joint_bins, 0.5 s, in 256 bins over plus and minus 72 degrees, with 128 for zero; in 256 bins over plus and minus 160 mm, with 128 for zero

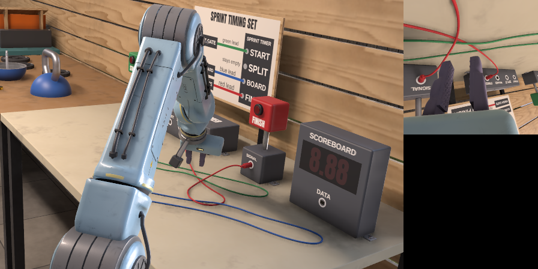R joints -38 35 4 97 3 24 -16, 515 422 83, 29 38 -88, -70 71 7, 23. Torso joints 438. Base. Camera -221 -594 552, 57 76 -30, 81 -58 8

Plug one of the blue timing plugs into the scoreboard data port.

147 134 163 127 121 140 86 80 128 128 128 128
